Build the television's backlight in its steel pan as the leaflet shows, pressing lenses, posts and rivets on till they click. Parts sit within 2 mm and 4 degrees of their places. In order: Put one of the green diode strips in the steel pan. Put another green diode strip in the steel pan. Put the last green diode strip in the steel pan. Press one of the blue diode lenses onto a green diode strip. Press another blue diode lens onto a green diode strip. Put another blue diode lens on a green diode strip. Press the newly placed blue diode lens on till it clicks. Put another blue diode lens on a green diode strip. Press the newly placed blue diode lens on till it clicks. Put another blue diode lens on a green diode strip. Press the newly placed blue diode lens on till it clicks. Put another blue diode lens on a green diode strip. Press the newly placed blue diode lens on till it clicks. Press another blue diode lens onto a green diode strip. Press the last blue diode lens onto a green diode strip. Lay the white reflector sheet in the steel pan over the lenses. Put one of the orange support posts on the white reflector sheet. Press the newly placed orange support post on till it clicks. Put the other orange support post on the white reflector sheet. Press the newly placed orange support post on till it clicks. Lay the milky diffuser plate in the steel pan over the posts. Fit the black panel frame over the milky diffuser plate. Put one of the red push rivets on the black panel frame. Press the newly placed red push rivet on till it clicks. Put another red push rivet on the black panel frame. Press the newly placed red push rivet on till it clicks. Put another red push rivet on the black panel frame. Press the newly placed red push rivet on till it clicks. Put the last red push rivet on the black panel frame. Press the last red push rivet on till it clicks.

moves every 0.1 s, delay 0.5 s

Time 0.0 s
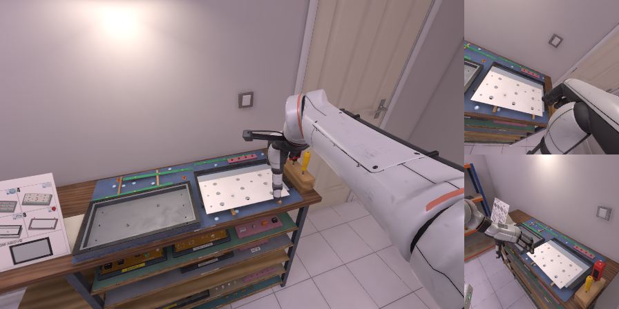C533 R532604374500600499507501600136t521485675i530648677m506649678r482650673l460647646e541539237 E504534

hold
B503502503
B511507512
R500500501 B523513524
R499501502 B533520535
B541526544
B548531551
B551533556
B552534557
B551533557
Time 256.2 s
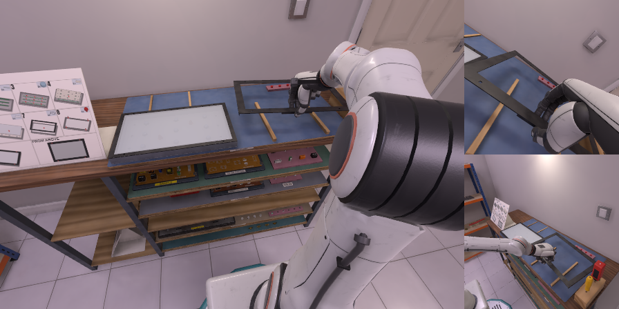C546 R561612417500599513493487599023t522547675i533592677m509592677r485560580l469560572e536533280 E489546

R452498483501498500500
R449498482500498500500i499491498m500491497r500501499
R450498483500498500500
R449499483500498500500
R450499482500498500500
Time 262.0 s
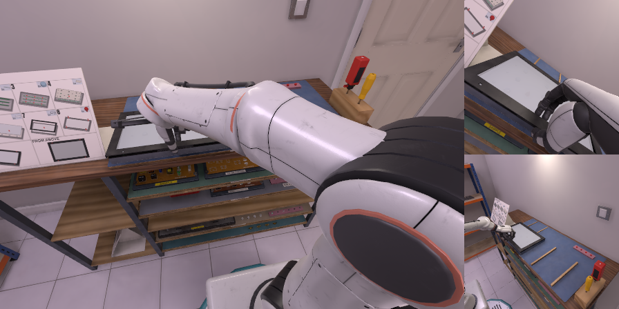C546 R450621378497600506481494598028t522545676i533595678m509595678r486561579l469560572e530532268 E489546

R501495499r500500503l501499508
R501489499502500501500t500497500r500500503
R501483498504500501500m500501500
R502481496505500501500r500500503l500500502
R502481494505500501500r500500503
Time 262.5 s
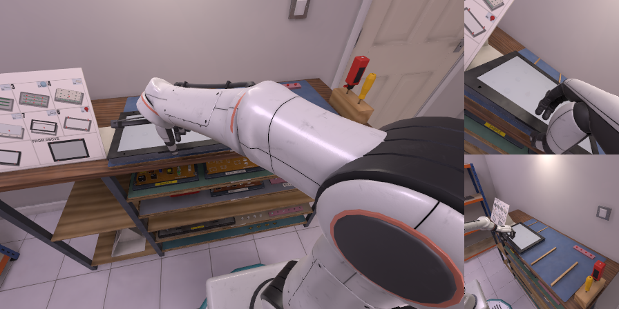C546 R450621378497600506481494598038t522537676i533597678m509597677r486557586l469557577e530532268 E489546

R502482493505500501500r500500503
R502489496r500500503
hold
hold
hold
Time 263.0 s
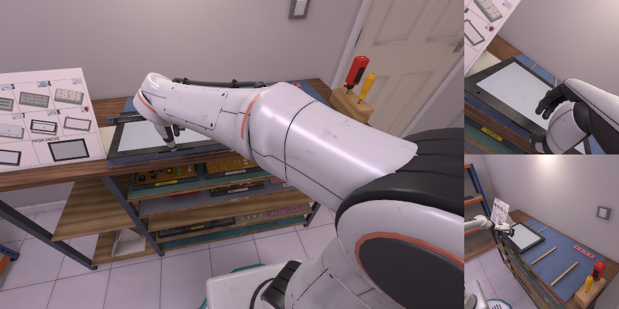C546 R451614377496599512481488597044t522534677i533599678m509599678r486557591l469555584e533532265 E489546

hold
Rt500495501i500508501m500495497
Rt499480503i496524503m498476481
Rt499463501i494537501m498467457
Rt500459498i491533498m500473444
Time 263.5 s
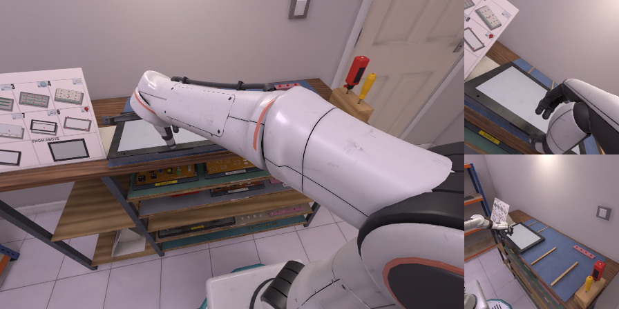C546 R451610376495599515481484597044t522534677i533599678m509599678r486557594l469555585e536532262 E489546

Rt501470496i492525495m501489452
Rm501497478
Rm501498490
Rm501499495
hold
R502499500t499507502i499492502
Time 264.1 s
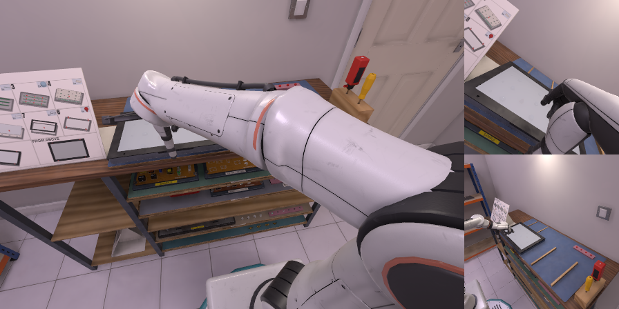C546 R451610376495599515481484597087t521493677i525639679m507563624r486557594l469555585e536532262 E489546

R512500506500500499500t499513502i499486502
R525500514500501497500t500516501i500484501
R535501520500502497500t500511500i500489500
R541501524500502496500t500509499i500490499
R544501525500503495500t500510500i500488500
